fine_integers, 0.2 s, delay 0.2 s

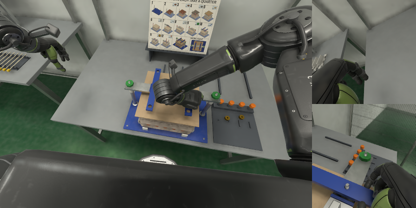R 417 -113 934, 43 -8 -90, -4 -100 7, 15, tips 17 26 107, 17 66 108, 6 45 63, -11 43 56, -22 42 51. L 456 437 1055, 0 0 -100, -94 -34 0, 51, tips 15 -14 124, 24 -80 125, 6 -80 125, -10 -40 66, -21 -39 60. Base. Camera 90 9 1412, 50 5 -86, 10 -99 0
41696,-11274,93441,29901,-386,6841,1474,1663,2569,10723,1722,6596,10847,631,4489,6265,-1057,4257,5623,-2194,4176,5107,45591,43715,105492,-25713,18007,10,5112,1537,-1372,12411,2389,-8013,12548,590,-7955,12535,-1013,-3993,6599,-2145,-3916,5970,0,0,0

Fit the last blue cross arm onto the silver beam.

41672,-11150,92512,30029,-487,6930,21,1622,3756,10140,1927,5428,10241,632,4468,6328,-1073,4272,5581,-2151,4174,5098,45589,43716,105489,-25706,18003,13,5098,1525,-1389,12412,2392,-8013,12544,593,-7950,12539,-1019,-3992,6606,-2159,-3882,5895,1,-17,-2
